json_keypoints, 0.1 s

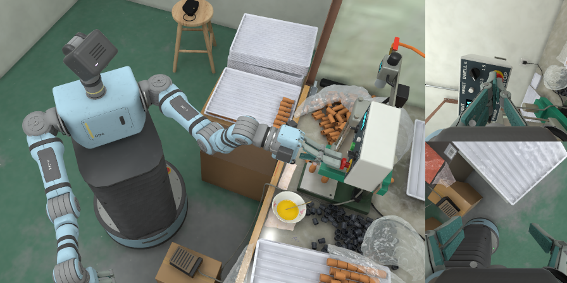R 552 -213 807, 0 0 -100, 0 -100 0, 120. L 614 498 1254, 71 70 -1, 13 -15 -98, 0. Camera 896 56 2005, -50 21 -84, 39 92 0
{"right": {"points": [551.5, -213.0, 927.0, 551.6, -142.9, 807.1, 551.5, -282.9, 806.9]}, "left": {"points": [528.6, 413.7, 1255.7, 615.4, 496.3, 1244.1, 612.8, 499.4, 1263.7]}}

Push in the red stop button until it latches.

{"right": {"points": [553.1, -212.0, 926.3, 553.0, -142.0, 806.3, 552.9, -282.0, 806.3]}, "left": {"points": [532.1, 416.9, 1255.0, 619.0, 499.4, 1243.6, 616.4, 502.4, 1263.2]}}
